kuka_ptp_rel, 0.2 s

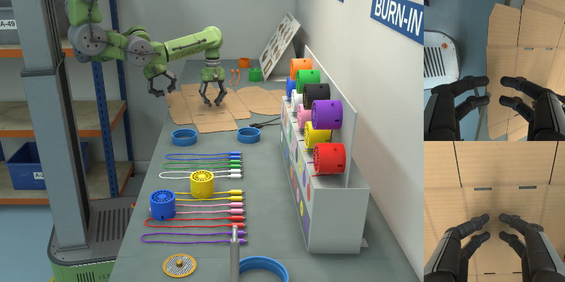R joints -21 -6 61 42 139 121 -20, 500 -34 28, -1 0 -100, -100 0 1, 16, tips 18 -16 147, 18 16 146, -18 16 146, -18 -16 147. L joints -43 -34 22 124 126 116 1, 324 60 46, 38 0 -93, 93 0 38, 17, tips 18 17 131, 18 -16 130, -18 -15 130, -18 16 131. Torso joints 704. Base. Camera 217 -1596 608, 16 89 -43, 98 -18 -2

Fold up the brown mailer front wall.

R: PTP_REL {A1 -0.61, A2 0.61, A3 -1.91, A4 0.07, A5 0.83, A6 -2.14, A7 1.28}
R: GRIP(16.1)
L: PTP_REL {A1 0.59, A2 0.40, A3 -2.43, A4 -1.16, A5 2.67, A6 -4.65, A7 2.71}
L: GRIP(16.3)
